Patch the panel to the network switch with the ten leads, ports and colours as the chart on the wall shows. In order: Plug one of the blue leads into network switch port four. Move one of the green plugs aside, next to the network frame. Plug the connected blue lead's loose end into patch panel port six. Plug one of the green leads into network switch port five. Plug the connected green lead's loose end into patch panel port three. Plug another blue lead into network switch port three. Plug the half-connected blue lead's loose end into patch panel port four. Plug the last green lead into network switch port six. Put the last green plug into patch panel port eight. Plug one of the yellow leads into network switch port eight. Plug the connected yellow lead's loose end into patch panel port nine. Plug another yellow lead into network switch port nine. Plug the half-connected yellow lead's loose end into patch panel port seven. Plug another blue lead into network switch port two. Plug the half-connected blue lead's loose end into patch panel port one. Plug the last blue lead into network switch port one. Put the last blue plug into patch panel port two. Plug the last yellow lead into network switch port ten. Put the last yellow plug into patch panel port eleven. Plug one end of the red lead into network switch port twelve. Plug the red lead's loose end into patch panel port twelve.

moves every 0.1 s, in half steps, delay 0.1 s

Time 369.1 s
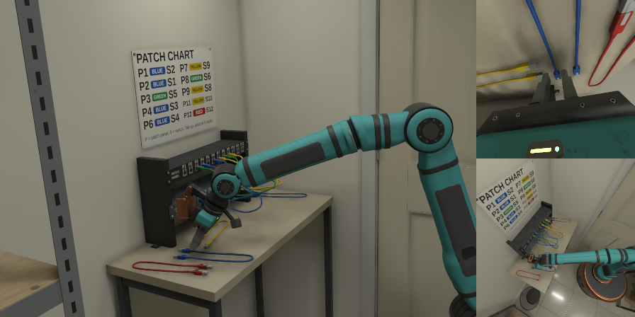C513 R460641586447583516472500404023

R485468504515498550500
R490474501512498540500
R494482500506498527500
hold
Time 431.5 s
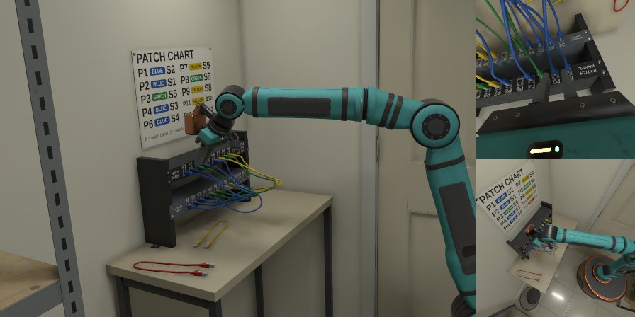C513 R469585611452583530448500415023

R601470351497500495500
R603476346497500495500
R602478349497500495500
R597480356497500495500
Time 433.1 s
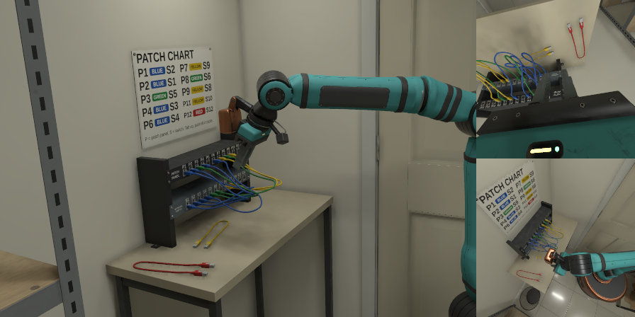C513 R496581569459589519460501409023

R450568546490410452500
R445574551493402446500
R445578553499398443500
R443580557507396442500
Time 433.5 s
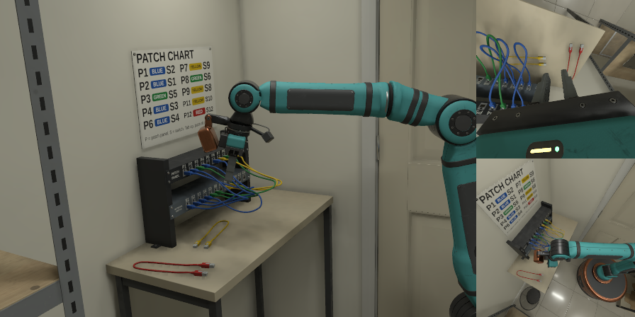C513 R487593577482598500509502400023

R443580557517394443500
R443580556525394446500
R443580557533396451500
R444582556540398456500
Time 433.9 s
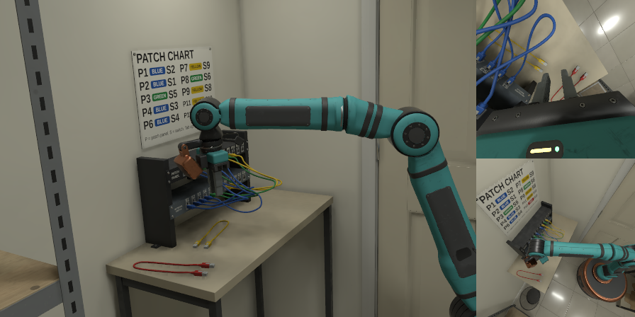C513 R478606586510599509562501422023

R444590555544400461500
R449602551545408469500
R462620537535432480500
R480630527522458490500
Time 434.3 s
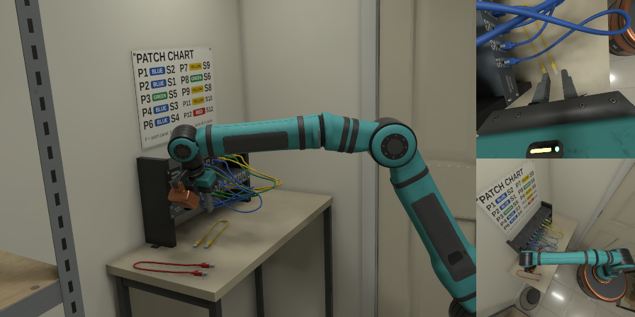C513 R469622594516591537592500461023

R504604529
R520568537
R522530533
R516510522
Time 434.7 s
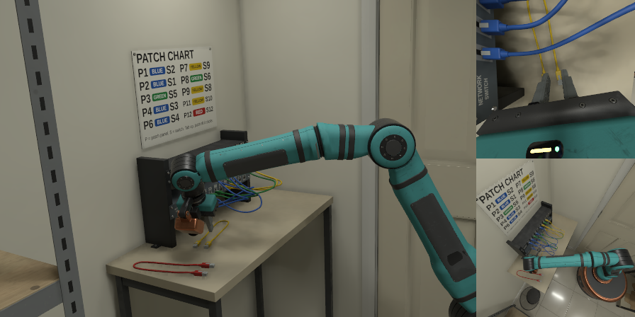C513 R470636599514589543595500469023

hold
hold
hold
hold
R501520491502500499500
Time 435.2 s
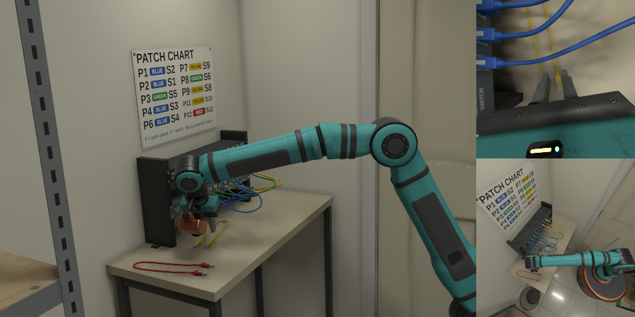C513 R471636600514589543595500469023

R501544483504500499500
R499558477
R500556479
R500536485
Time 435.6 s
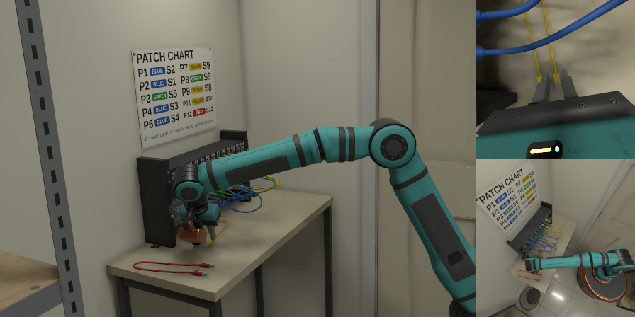C513 R470644597514588544595500469023

hold
hold
hold
R502498499500500500477
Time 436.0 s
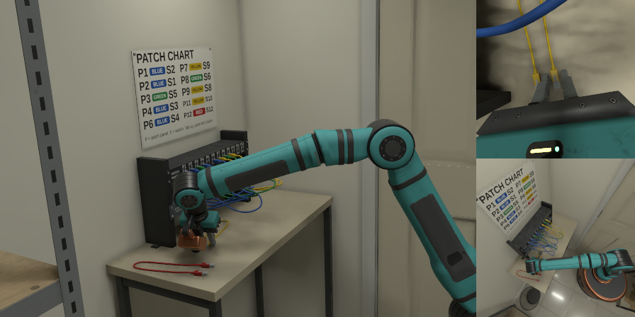C513 R470647596514588544595500469023

hold
hold
hold
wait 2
R501474497
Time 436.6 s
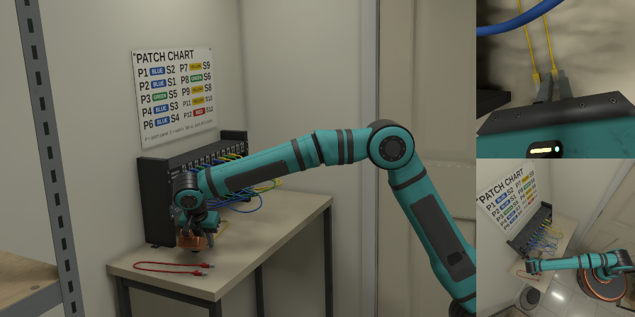C513 R470647596514588544595500469013

R498450492
R493424485496500501500
R490408482494502502500
R486396477489506504500
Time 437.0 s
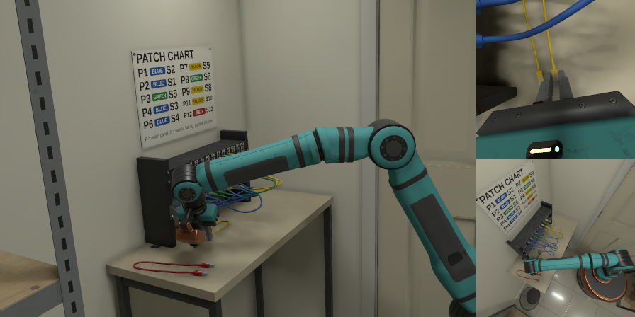C513 R469638594514589543595500469013

R483386474483510507500
R479380469478514509500
R478376467472516512500
R478374463470516511500
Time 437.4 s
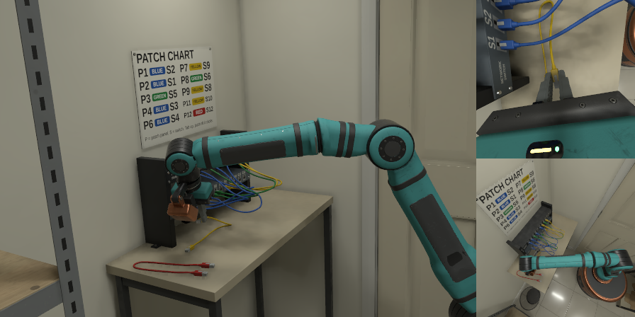C513 R465620590513594533593500463013

R477372464468518513500
R478370464466520517500
R480368465463522519500
R482364467459522522500
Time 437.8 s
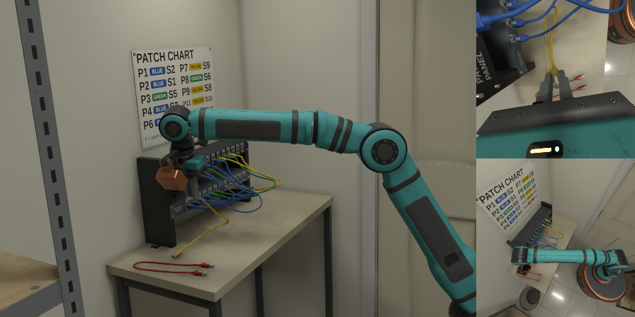C513 R461600584507599514589500454013

R481362467458524524500
R480360468456526527500
R481358469454528532500
R481356472454530535500
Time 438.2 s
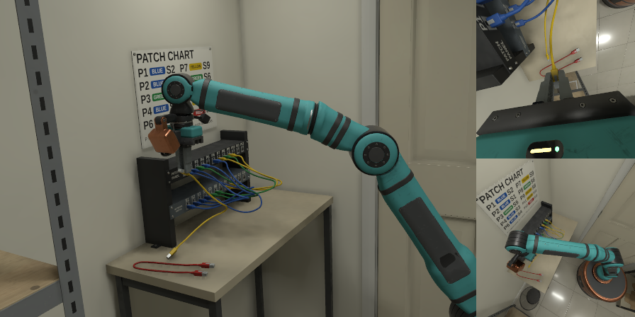C513 R458579579493599491581500442013

R483356473453530538500
R485354474457530536500
R488354479460528536500
R492354486466524534500
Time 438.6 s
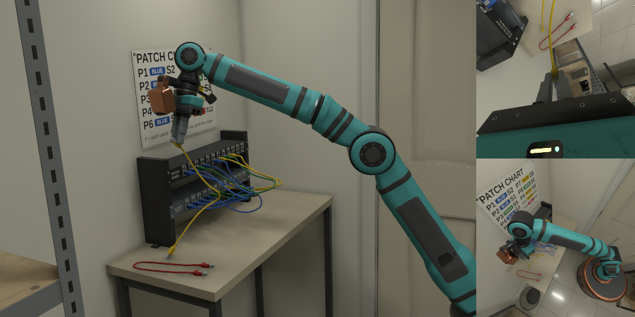C513 R455556575472592472571500430013

R496358493472520531500
R500378497478516526500
R501402499483512519500
R503438497490508512500
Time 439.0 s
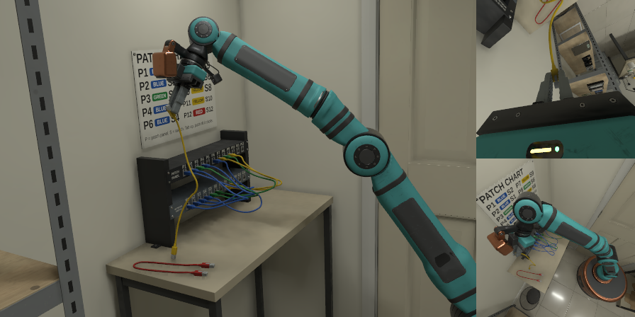C513 R454537574456582464564500423013

hold
R503486500
hold
hold
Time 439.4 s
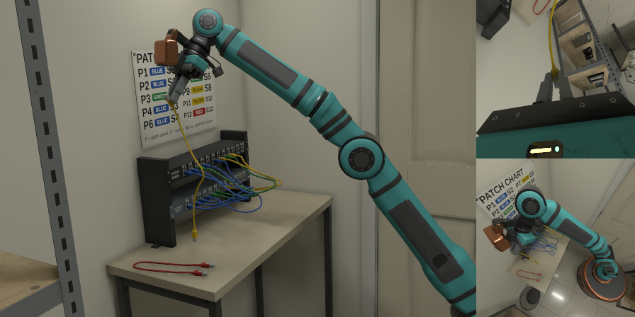C513 R454533574453580463563500422013

hold
hold
hold
hold
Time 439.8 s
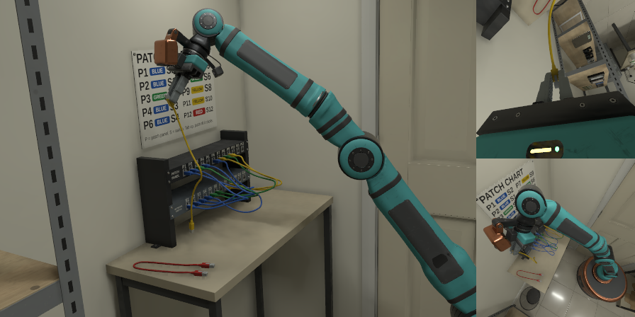C513 R454533574453580463563500422013

R510496500
R517498501
R534498502
R550498504499502502500
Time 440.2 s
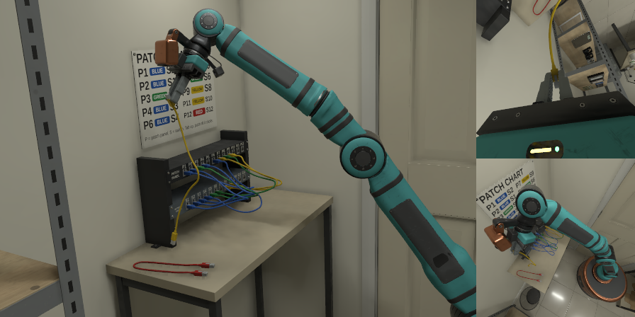C513 R456533574453580462563500422013

R570498505
R589500507
R608502509500504500500
R624504514
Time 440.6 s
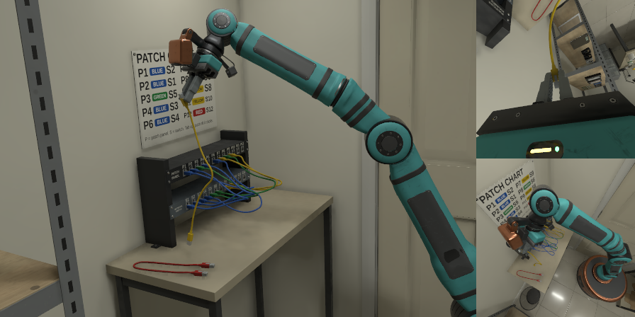C513 R467534575453580462562500421013

R637504523501504498500
R644504536503504500500
R643504550501504498500
R638504562500506500500
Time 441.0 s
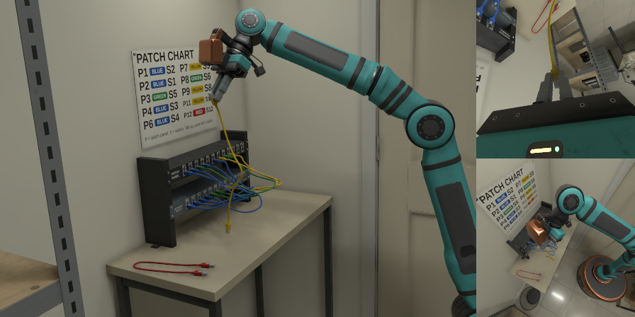C513 R489535579452580464560500420013

R628502579500506500500
R620502594500506500500
R610500607501506498500
R603498618501506498500
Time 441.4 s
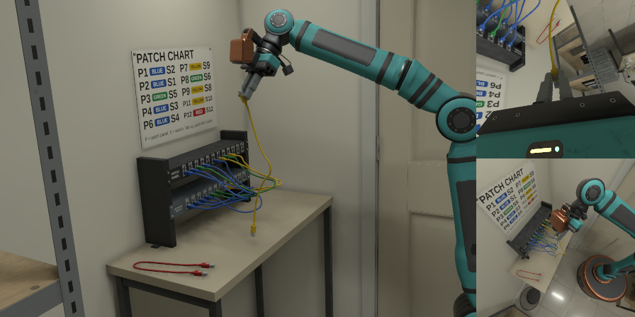C513 R508535593450579465558500418013

R595498626501506498500
R590498630501506498500
R586498633501506498500
R582498637503506499500
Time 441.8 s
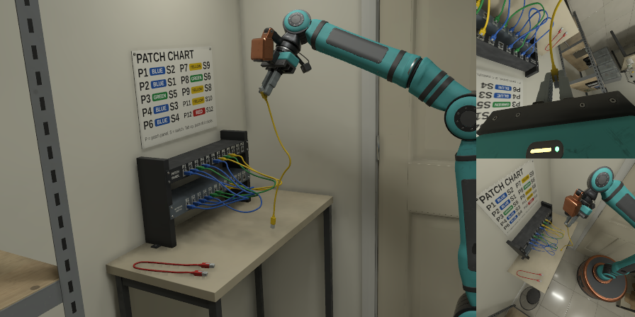C513 R522535613449579466555499416013

R576498639503506499500
R565498642503506499500
R550500645501506498500
R534500646500506500500
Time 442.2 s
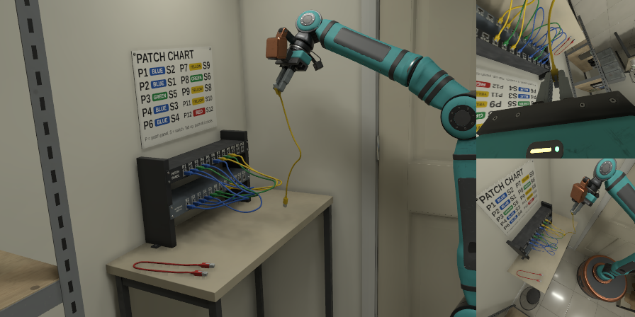C513 R532535635448580469552500415013

R516502646500506500500
R500502644
R482502640501504498500
R472504632501504498500
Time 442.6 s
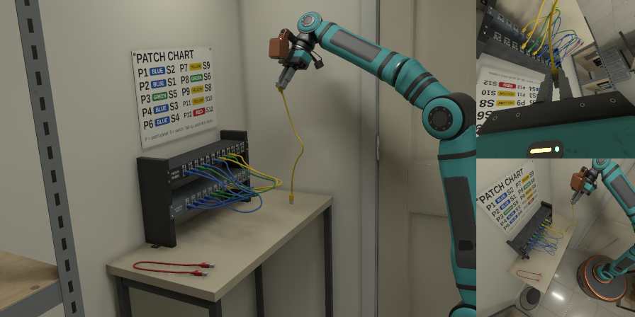C513 R533536658448580470550500413013

R465504616500504500500
R463502598
R465500579
R470500561500502500500
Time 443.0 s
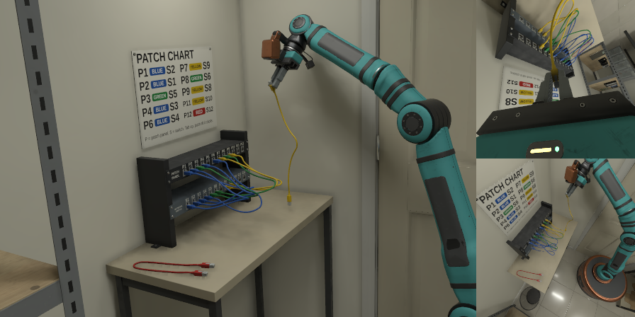C513 R528536675447580470548500413013

R479500541
R485500526
R493498512
R497498505
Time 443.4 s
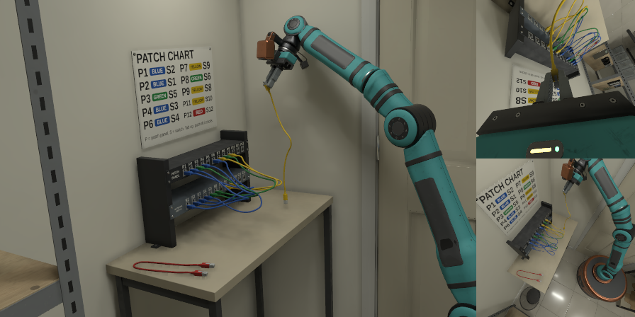C513 R525537681447580471548499412013

hold
hold
hold
hold
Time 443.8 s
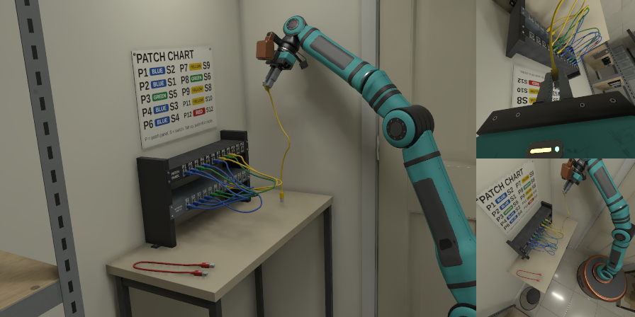C513 R525537682447580471548499412013

R500498496
R499498493
R498498492
hold
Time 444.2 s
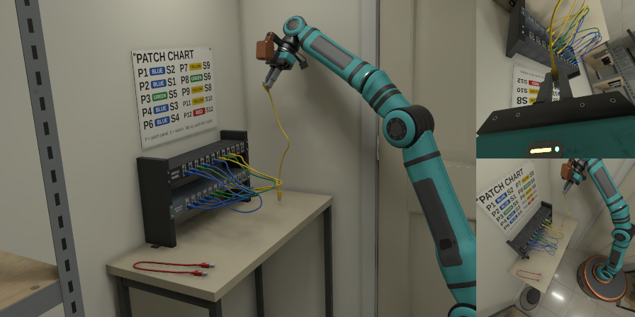C513 R525537681447580471548499412013

hold
hold
hold
R502520496
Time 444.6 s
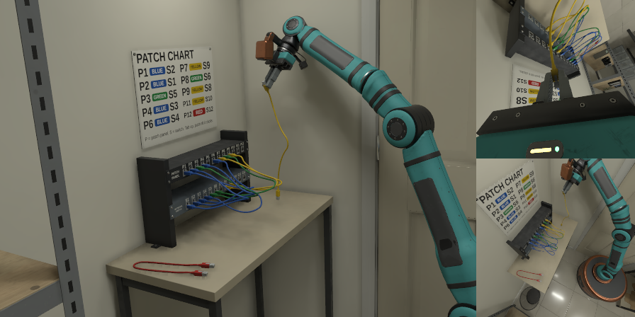C513 R524537681447580471548499412013

R501546498502500501500
R502574496
R504590497
R509604496503500495500
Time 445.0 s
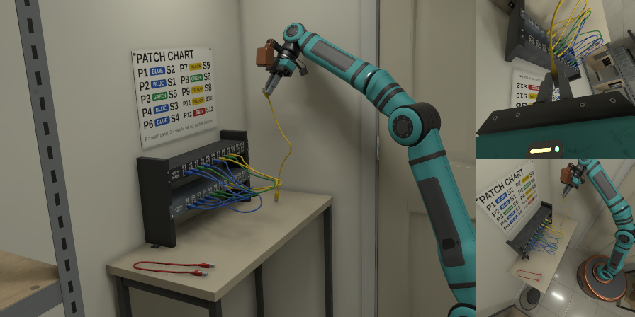C513 R524546681447580471548500412013

R517612493507500488500
R531620490512500479500
R544624486517500473500
R554626484520500468500
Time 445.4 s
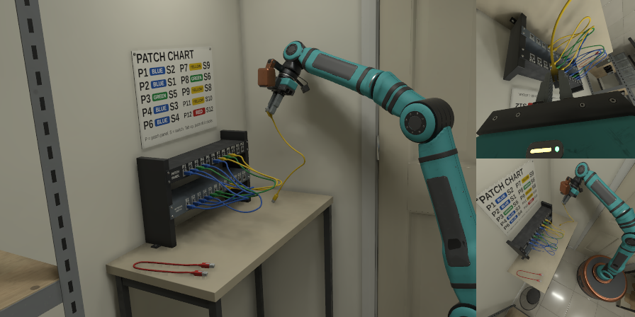C513 R528565680454585475548500412013

R557626483520500463500
R556628485521500461500
R552628485522500460500
R542632486522500460500
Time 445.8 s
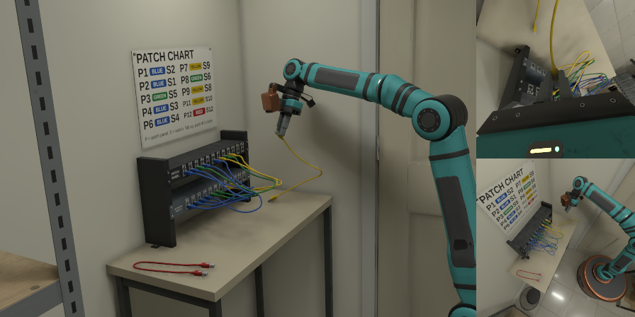C513 R536586678472595484548500412013

R526634489522500460500
R503636495523500458500
R484634500523500458500
R467632502524500461500
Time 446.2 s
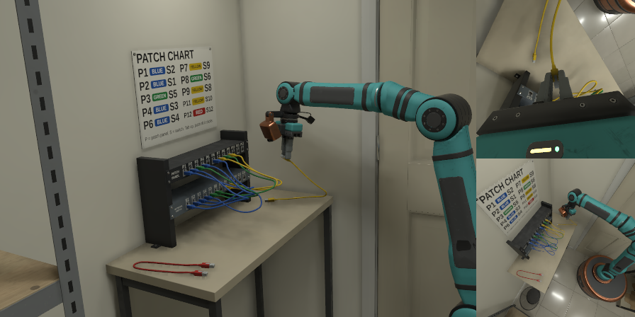C513 R538607677494600496548499412013

R457628504524500460500
R451626506524500460500
R449626506521500461500
R453618507518498467500
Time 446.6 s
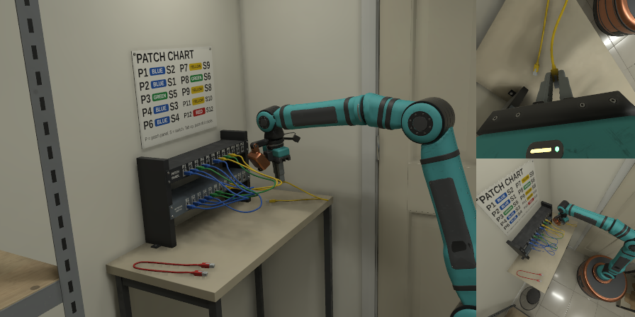C513 R531628679516598508547500412013

R464608503514498474500
R478590502
R491570500507500492500
R497544501
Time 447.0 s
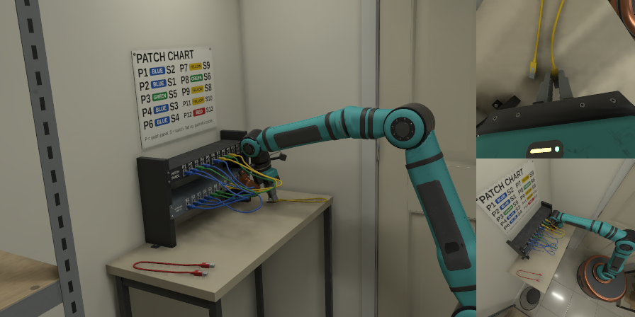C513 R526644679525596514548500412013

hold
hold
hold
hold
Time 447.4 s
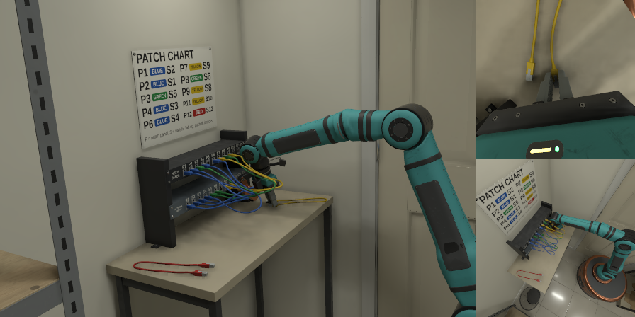C513 R526646679528595515548500412013

hold
R501498498500500500500
hold
hold
hold
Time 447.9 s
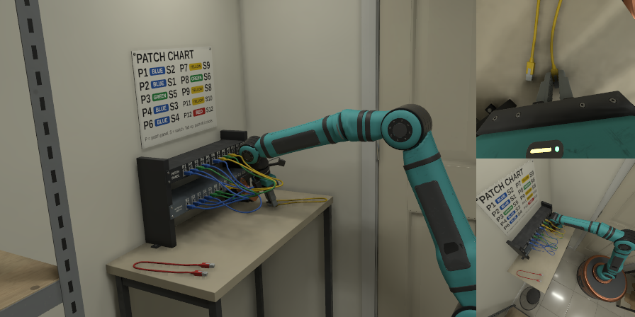C513 R526646679528595516548500412013

R501498498500500500500
hold
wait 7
R501500498499500502510
R500502500497500505500
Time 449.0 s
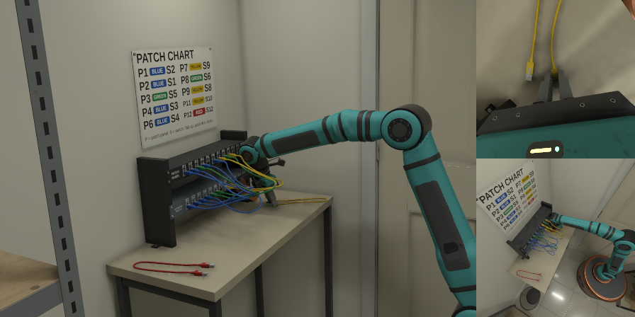C513 R526646679529595516548500412018

R502500501491502516500
R503494499486506526500
R505488498480512541500
R507484499474516554500
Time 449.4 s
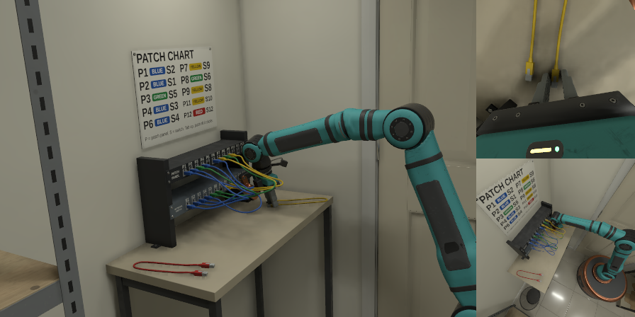C513 R526647679518598509545500411023

R507482499473518562500
R506482501472518567500
R504480500473520569500
R504480500475520570500
